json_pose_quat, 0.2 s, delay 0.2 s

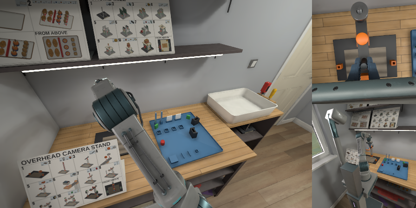R 679 216 266, 26 0 -97, -2 -100 0, 15. Base. Camera 7 124 775, 77 -24 -59, -30 -96 0
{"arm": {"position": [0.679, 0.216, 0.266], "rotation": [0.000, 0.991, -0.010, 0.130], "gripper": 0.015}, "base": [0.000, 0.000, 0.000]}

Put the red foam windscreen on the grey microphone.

{"arm": {"gripper": 0.027}}
